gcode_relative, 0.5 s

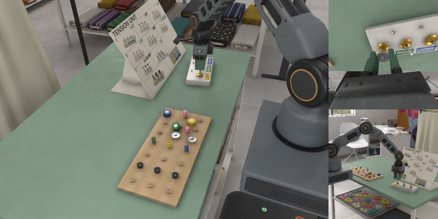R 457 -341 81, 0 0 -100, 21 -98 0, 28. Base. Camera 153 664 701, 33 -70 -63, -92 -40 -4

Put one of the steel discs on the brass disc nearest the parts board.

G91 G1 X0.0 Y0.0 Z-12.3 A0.0 B0.0 C0.0 S23.2
